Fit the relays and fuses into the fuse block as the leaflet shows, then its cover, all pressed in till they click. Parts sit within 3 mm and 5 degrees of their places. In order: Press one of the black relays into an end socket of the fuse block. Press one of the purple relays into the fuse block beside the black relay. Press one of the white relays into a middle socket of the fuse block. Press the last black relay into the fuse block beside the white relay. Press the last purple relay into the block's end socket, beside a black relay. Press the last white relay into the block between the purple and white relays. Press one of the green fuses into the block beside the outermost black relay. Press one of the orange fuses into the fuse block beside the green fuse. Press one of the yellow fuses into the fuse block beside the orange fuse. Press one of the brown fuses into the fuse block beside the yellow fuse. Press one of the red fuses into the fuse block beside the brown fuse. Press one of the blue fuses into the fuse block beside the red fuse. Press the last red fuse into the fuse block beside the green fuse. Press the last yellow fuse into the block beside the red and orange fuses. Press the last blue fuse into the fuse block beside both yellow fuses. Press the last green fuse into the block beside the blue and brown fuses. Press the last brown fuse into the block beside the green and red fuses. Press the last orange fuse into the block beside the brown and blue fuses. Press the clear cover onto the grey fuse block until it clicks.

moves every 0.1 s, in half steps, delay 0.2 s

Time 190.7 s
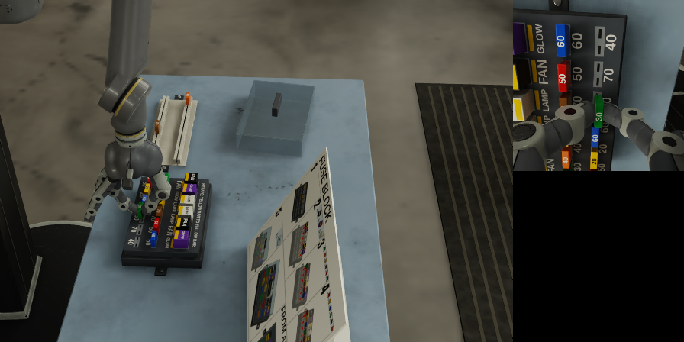C539 R441772555500600500400500506002t500486675i530599675m500512677r470595676e443623613

hold
R500508500
R500514500
R500518500
R500520500
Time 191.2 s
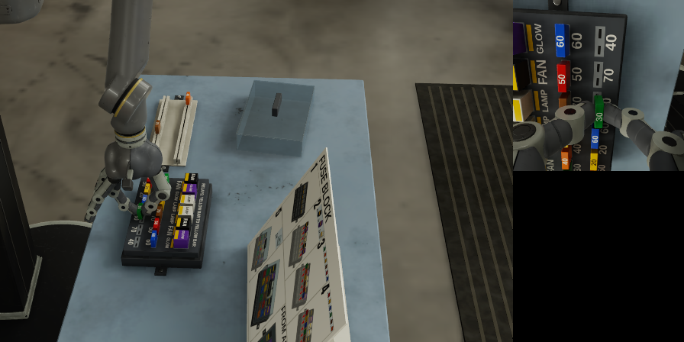C539 R441773555500600500400500506002t500487674i530599675m500512677r470595676e443624613

R500524500
R500526500
R498524501
hold
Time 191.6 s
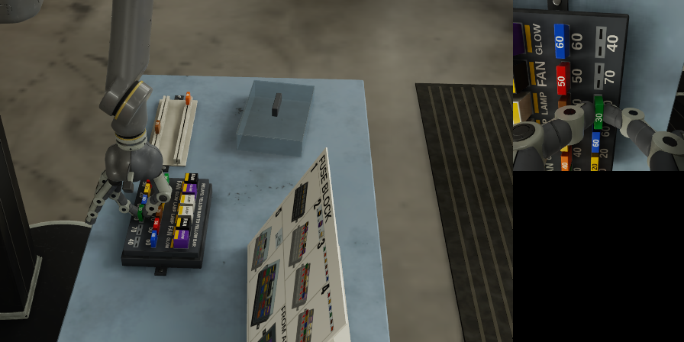C539 R442775555500600500400500506002t500486674i530599675m500511676r470595676e444626612

R498508501
R498500501
R498496501
R497494499
